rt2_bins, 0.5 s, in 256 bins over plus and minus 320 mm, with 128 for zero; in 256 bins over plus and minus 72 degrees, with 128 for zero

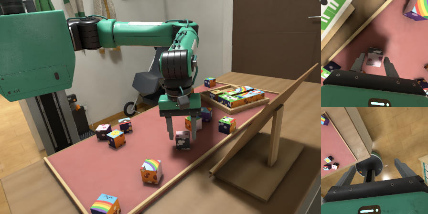R 515 -199 330, 0 0 -100, 0 -100 0, 110. L 606 349 48, -1 1 -100, -57 -82 0, 54. Base. Camera 1077 73 385, -83 38 -41, 46 88 -11

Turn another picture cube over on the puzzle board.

0 128 128 128 128 128 128 0 128 128 130 128 128 128 173 128 128 128
